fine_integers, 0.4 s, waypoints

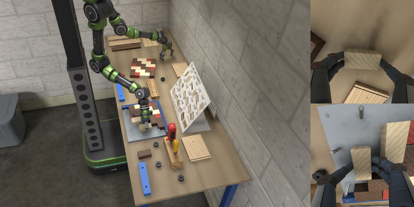R 264 -486 47, -1 1 -100, 0 100 1, 35, tips 0 -26 145, 12 26 146, -12 26 146. L 607 270 29, 0 0 -100, 93 36 0, 78, tips 0 48 145, 12 -47 146, -12 -47 147. Base. Camera 70 -1606 1345, 16 70 -69, 97 -22 0
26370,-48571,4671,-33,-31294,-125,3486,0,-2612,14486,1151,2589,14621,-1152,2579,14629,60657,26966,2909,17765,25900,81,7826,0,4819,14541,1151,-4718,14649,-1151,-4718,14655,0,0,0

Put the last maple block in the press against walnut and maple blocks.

26058,-48194,5684,-43,-31086,-3600,4297,0,-3097,14493,1151,3047,14629,-1151,3039,14635,60588,27010,3689,17747,25895,91,5903,0,2699,14302,1151,-3017,14556,-1151,-3061,14563,-4,-1,2
